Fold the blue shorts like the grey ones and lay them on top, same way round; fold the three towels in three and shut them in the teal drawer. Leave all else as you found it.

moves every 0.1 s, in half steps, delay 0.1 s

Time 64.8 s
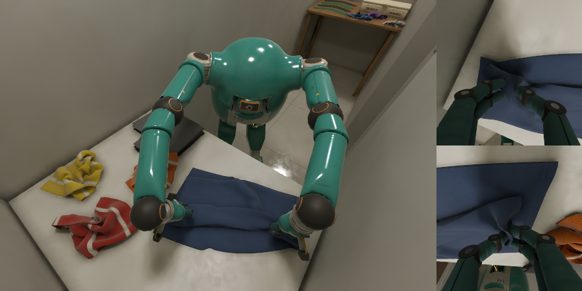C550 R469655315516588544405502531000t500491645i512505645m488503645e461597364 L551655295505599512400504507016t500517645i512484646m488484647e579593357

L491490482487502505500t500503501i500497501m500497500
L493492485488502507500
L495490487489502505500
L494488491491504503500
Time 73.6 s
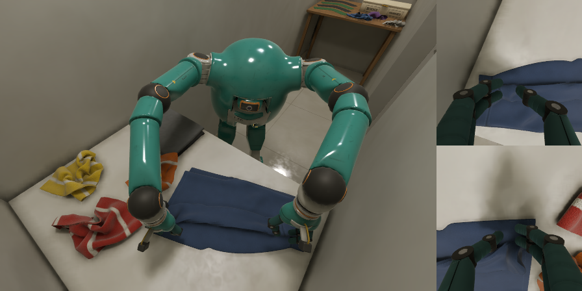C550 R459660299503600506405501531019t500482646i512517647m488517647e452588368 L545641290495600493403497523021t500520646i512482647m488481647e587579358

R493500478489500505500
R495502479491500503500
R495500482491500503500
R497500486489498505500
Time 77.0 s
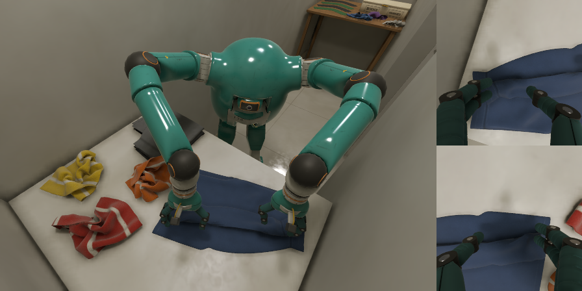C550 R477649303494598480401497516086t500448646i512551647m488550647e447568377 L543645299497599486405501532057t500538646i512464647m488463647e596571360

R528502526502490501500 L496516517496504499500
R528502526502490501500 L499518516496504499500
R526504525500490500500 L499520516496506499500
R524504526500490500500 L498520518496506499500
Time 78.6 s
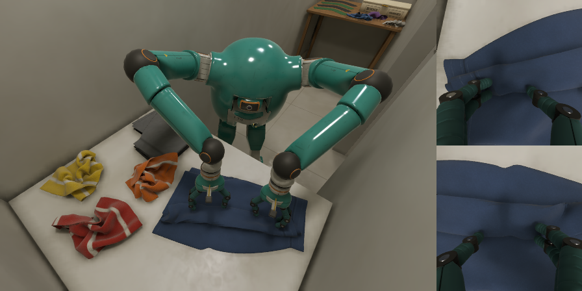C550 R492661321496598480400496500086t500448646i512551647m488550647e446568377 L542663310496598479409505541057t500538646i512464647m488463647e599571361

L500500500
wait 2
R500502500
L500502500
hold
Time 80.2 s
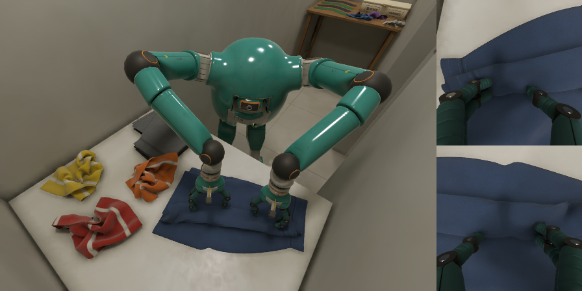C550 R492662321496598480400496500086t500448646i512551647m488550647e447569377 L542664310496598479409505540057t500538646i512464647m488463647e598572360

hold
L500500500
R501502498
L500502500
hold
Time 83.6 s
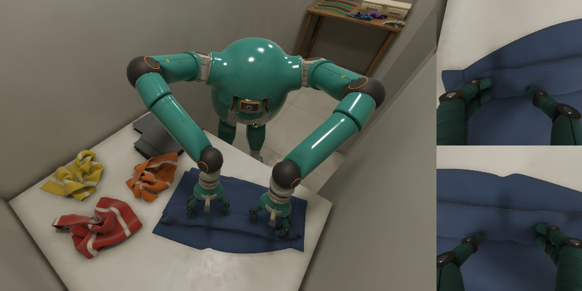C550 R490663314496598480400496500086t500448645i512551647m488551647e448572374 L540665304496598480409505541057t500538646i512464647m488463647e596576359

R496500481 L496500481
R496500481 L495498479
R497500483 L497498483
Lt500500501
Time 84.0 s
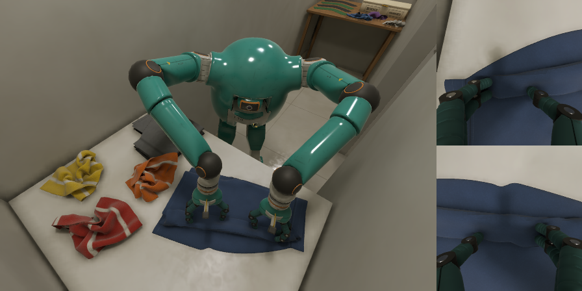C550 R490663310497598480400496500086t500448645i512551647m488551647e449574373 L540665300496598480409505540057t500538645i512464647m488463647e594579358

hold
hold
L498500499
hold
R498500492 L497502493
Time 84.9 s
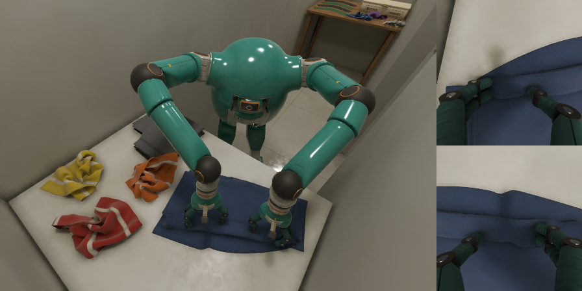C550 R489663307497598480400497500086t500448645i512551647m488551647e450576372 L539665296496598479409505541057t500538646i512464647m488463647e591582357

R496502481 L496500481
R496502481 L496498481
R495498479 L496500481
R495498479t500500501 L496500481
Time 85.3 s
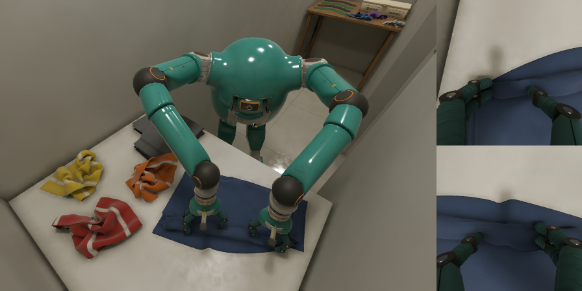C550 R488663302497598480400497500086t500448645i512551647m488551647e452578370 L538664292496598480409505541057t500538646i512464647m488463647e588585356

R495500482 L496500481
R496500481 L495500479
R496498481 L496500481
R496500481 L496502481
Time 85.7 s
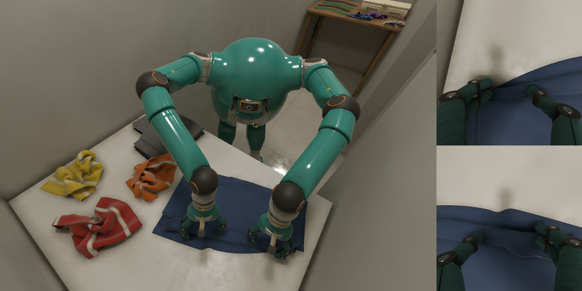C550 R487663298497598480400497500087t500448646i512551647m488551647e454580369 L537665287496598480409505541057t500538646i512464647m488463647e584589356

R496502481499500502500 L496500481
R496500481 L495502479
R495498482 L497502479
R496500488 L497502486
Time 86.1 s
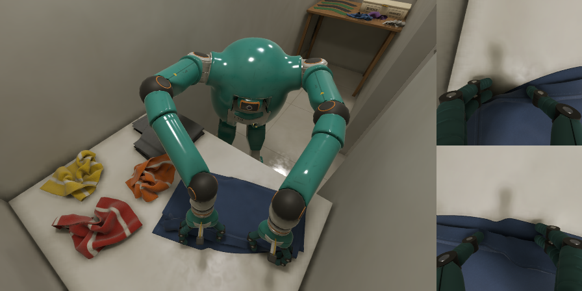C550 R486662294496598480400496500086t500448646i512551647m488551647e456583368 L536665283496598480409505541057t500538646i512464647m488463647e578595356

R499500494
hold
hold
hold
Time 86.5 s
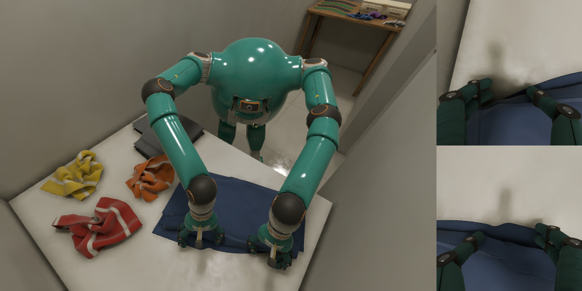C550 R486662293496598479400496500086t500448646i512551647m488551647e456583367 L536665282496598479409505541057t500538646i512464647m488463647e577596357

R498490496t500502500i500497500m500498500 L499486504t500502500i500497500m500498500
R496480495t500505500i500495500m500496500 L502470508t500511500i500489500m500489500
R496476495 L505464511t500511500i500488500m500489500
R495476494t500502500i500498500m500498500 L504468515i500491500m500491500
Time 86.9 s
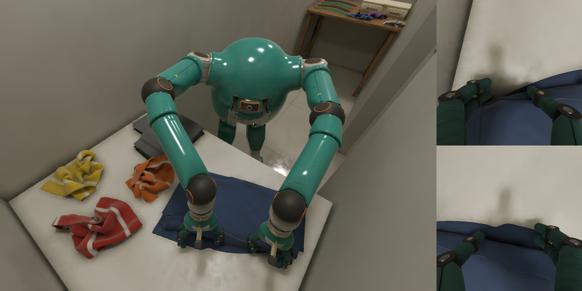C550 R486660292496598479400496500081t500451646i512548647m488549647e456582368 L536661283496598479409505541069t500543646i512458647m488458647e580591357

R496480495500502500500t500511499i500491500m500492500 L505476518
R498486499500504500500t500500499i500497500m500498500 L505482521503500499500
R497490501500506500500t500510499i500491499m500491499 L506486523508498498500
R496492502503506499500t500495500i500504500m500502500 L508488527509496497500
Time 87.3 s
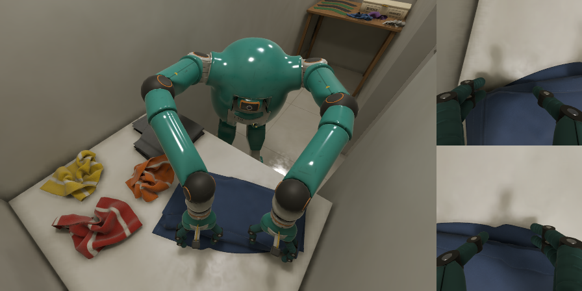C550 R485656291496598479400496502070t500456645i512542647m488544647e456581368 L537656287497598481409505540080t500549646i512452647m488452647e585585357

R497492505503508499500t500496500m500503500 L508490534509498497500
R496492509502508501500 L510490538511498498500
R493492510500508500500 L512492542511498498500
R492496512501510498500 L513496545511496498500
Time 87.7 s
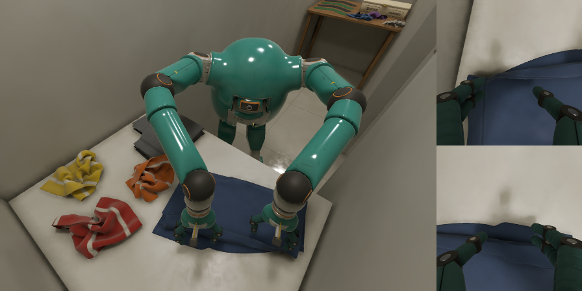C550 R484654293495598481400496508076t500453645i512545647m488545647e456579369 L539653295499599488408504539080t500549646i512452647m488452647e589580358

R490496510503510499500 L513496545511496498500
R492496512503508499500 L513496545511498498500
R494498513503508499500 L514498543511498498500e519476508
R494500513502508501500 L512498542509498497500e517480507
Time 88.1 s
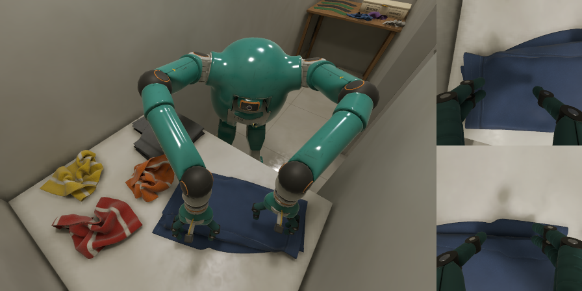C550 R482653295494598483401497514076t500453645i512546647m488546647e454578370 L542653305501600496407502537080t500549646i512452647m488452647e595575359

R495500511500504500500 L512500540e526482508
R496502509 L513506538503500499500e527484506
R497506512 L512508535
R498508513 L512512532
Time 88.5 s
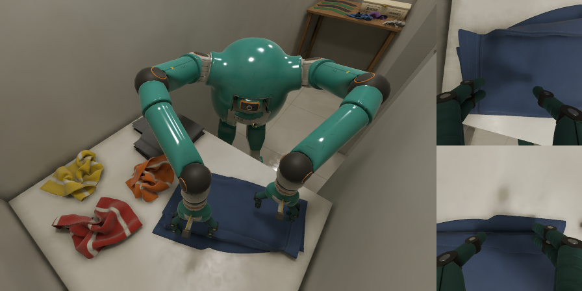C550 R481653298494598483402497517076t500453645i512546647m488546647e452577371 L545653314502600499407502536080t500549646i512452647m488452647e600572360

R498508511 L512514532
R498510511 L511514530
R498510511 L511514527
R499508509 L509512523
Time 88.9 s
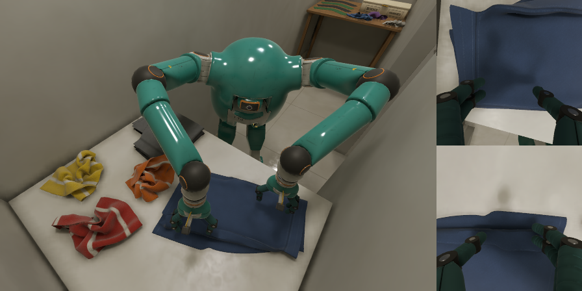C550 R481656300494598483402496517076t500453645i512546647m488546647e450576372 L548656321502600499407502536080t500549646i512452647m488452647e605570362

R501506506 L504508515
R501502503
hold
R500500500
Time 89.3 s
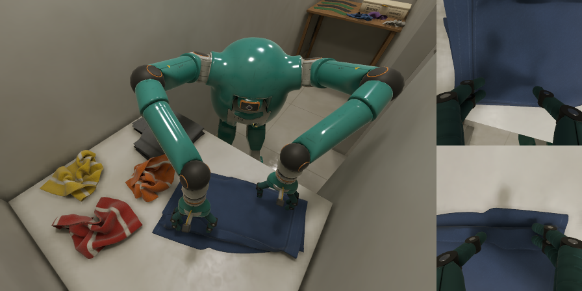C550 R480657301494598483402497517076t500453645i512546647m488546647e449576372 L549658324502600499407502536080t500549646i512452647m488452647e606570362

R499500502
R493500507
R487502513500498500500
R484504516
R484506516500498500500
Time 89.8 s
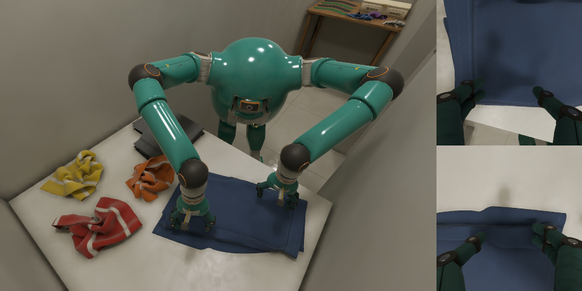C550 R478657303494598483401497516076t500453645i512546647m488546647e446576374 L549658324502600499407502536080t500549646i512452647m488452647e606570362

R485508514502496501500
R487510513
R488512511500498500500
R492514509500496500500
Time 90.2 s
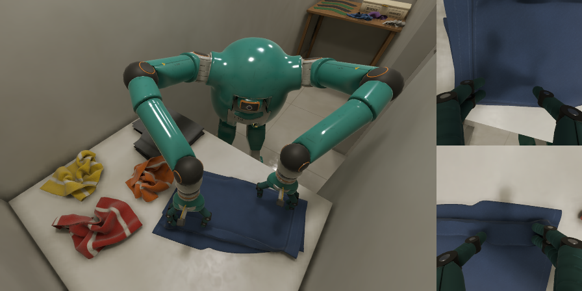C550 R475659306494598484401496514076t500453645i512546647m488546647e443576375 L549658324502600499407502536080t500549646i512452647m488452647e606570362

R495514507
R498514503e503498499
R500514500
R501514498
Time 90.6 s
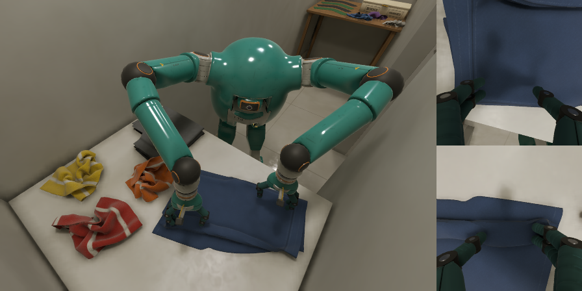C550 R474662307494598484401496513076t500453645i512546647m488546647e443576375 L549658324502600499407502536080t500549646i512452647m488452647e606570362

hold
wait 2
R500502500
hold
Rt500500501
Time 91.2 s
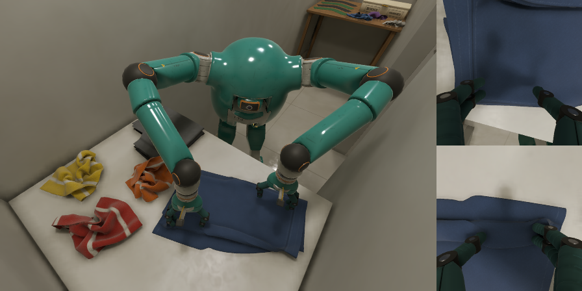C550 R474663307494598484401496513077t500453645i512546646m488546647e443576375 L549658324502600499407502536080t500549646i512452647m488452647e606570362

R497502493
R496502485
R494502481
R492502483
R492502483m500501500
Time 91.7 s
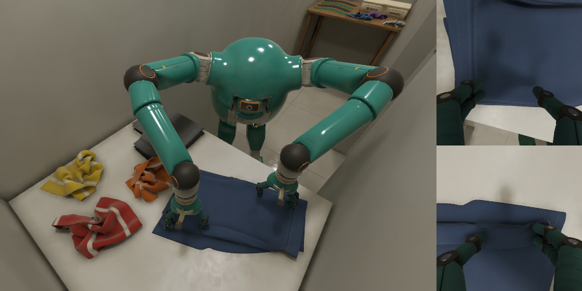C550 R474663304494598484401496513077t500452646i512546647m488546647e444578374 L549658324502600499407502536080t500549646i512452647m488452647e606570362

R494502481
R494504481t500501499
R492504480500498500500
R491502482m500502499
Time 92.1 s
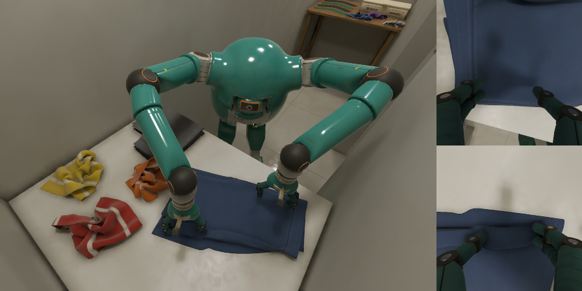C550 R472663300494599484401496512076t500453646i512546647m488546647e446581372 L549658324502600499407502536080t500549646i512452647m488452647e606570362

R492502483500500500500 L500500500
R494502481
R494502481
R492502483t500499500
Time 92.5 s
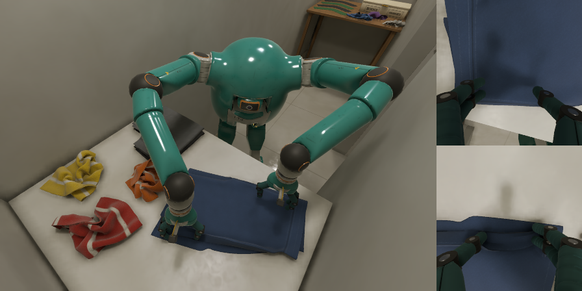C550 R471663296495599484401496512076t500453645i512546647m488546646e448583371 L549658324502600499407502536080t500549646i512452647m488452647e606570362

R494502484m500502501
R495502482
R494502481
R494502481
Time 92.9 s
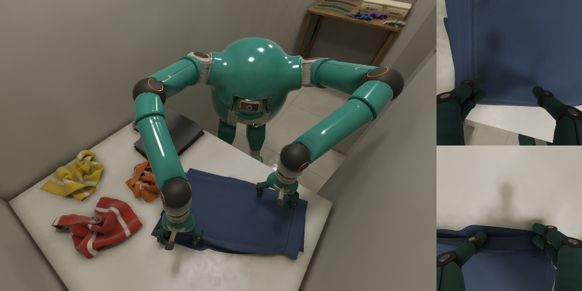C550 R469664293495599484401496512078t500453645i512546647m488548646e450586369 L549657324502600499407502536080t500549646i512452647m488452647e606570362

R495500482m500500501
R492500483m500499500
R492502483
R495502482
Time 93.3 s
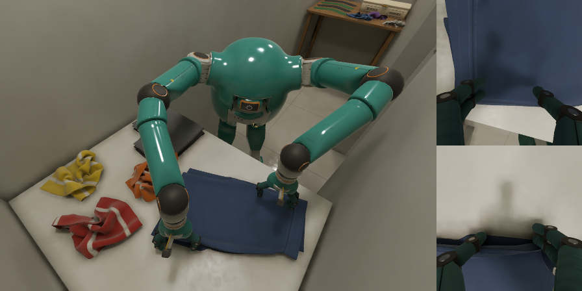C550 R468664289495599484401497512078t500453645i512546647m488548647e453589367 L549657324502600499407502536080t500549646i512452647m488452647e606570362

R495500482m500499500
hold
hold
hold
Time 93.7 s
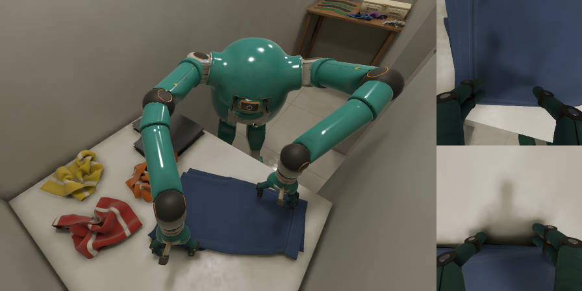C550 R467664286495599484401497512077t500453645i512546647m488547647e455591366 L549658324502600499407502536080t500549646i512452647m488452647e606570362

R498498499
hold
hold
Le488482507
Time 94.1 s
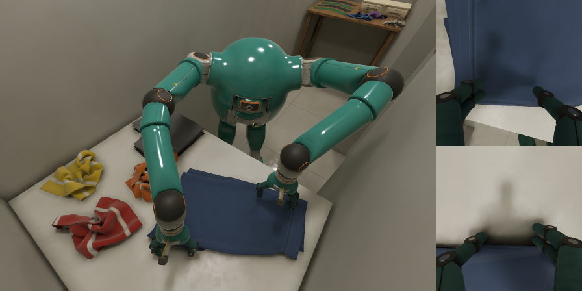C550 R467664286495599484401497512077t500453645i512546647m488546647e455591366 L549658324502600499407502536080t500549646i512452647m488452647e606570362

Le475468512
L497498501e471466514
Le471470514
Le470470516
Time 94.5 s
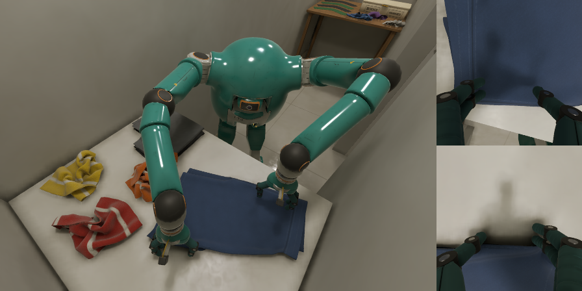C550 R467664286495599484401497512077t500453645i512546647m488546647e455591366 L548658324502600499407502536080t500549646i512452647m488452647e600563365

hold
hold
hold
R499482497t500497500i500503500m500503500 L501500503t500503500i500498500m500498500
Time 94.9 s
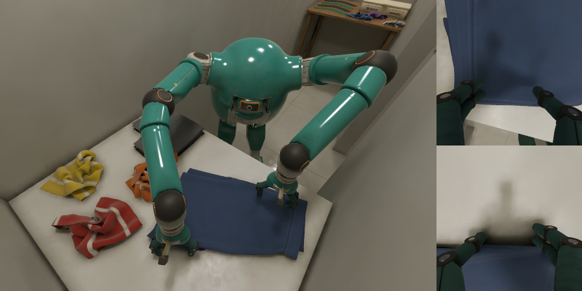C550 R467664286495599484401497512077t500453645i512546647m488546647e455591366 L549657324502600499407502536080t500549646i512452647m488452647e598561366

R496462495t500489500i500511500m500511500 L502500508t500506500i500494500m500494500
R496458495i500511500 L499500512e510500500
R498466496 L499502512e514504497
R503480499502502501500 L500502507e511504498
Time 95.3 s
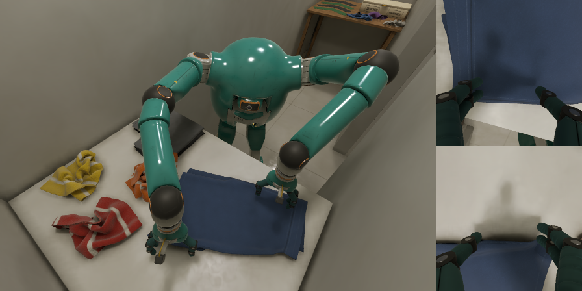C550 R466656285495598483401497512097t500443645i512556647m488556647e456588366 L549657326502600499407502536091t500554646i512447647m488447647e599561366

R504492508503504499500 L500500507e511506498
R507496515504504498500 L500500507e513506499
R511496520504504498500 L500500507e511506498
R515496527506504499500 L501500506e511506498
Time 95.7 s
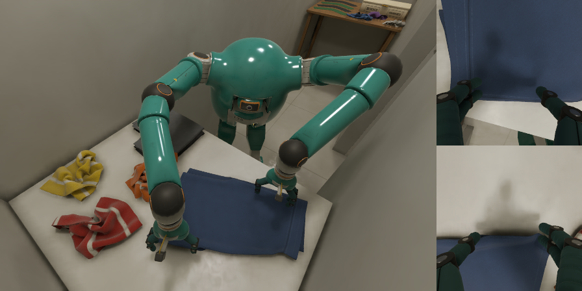C550 R468655288495599486401497515099t500442645i512557647m488557647e455586367 L549658327502600499407502536091t500554646i512446647m488446647e602562365

R518496534506504499500 L500502507e511506498
R522498542504504498500 L500502507e509508497
R526496547504504498500 L498500506e509506497
R529498554506504499500 L499502504
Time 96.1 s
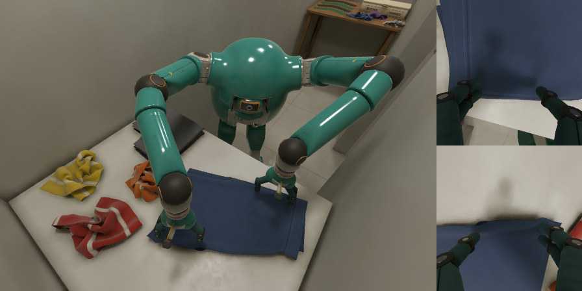C550 R473654297496599490402497518099t500442645i512557647m488557647e450580370 L548658329502600499407502536091t500554646i512446647m488446647e604564364

R534498557507504497500 L499504504
R533500561505504496500e482470519 L499504504500502500500
R533498561504504498500 L499502504
R535498563506504499500 L501502506
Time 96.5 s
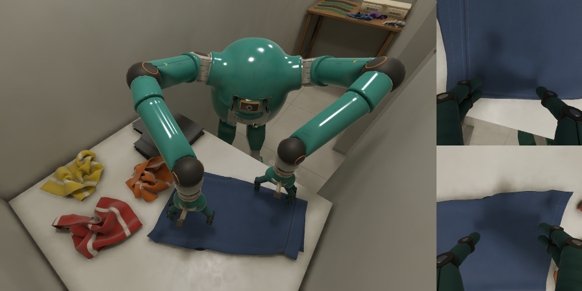C550 R480654310496600493402498521099t500442645i512557647m488557647e446574375 L548659330502600499407502537091t500554646i512446647m488446647e604564364

R533498561507504497500 L499502504
R531500560507504497500 L499504502
R531498558505504496500 L499504502
R529498554505504496500 L501506503
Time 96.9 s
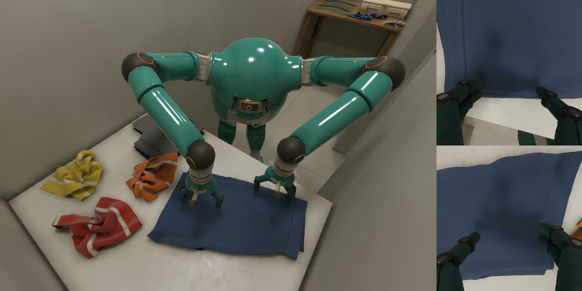C550 R487653324498600497403498524099t500442645i512557647m488557647e443570378 L548659331502600499407502537091t500554646i512446647m488446647e604564364

R524500550506504499500e498482511 L501506503501500503500
R523504545506502499500e503484507 L500506500
R520506538 L500506500
R517514536 L500510500
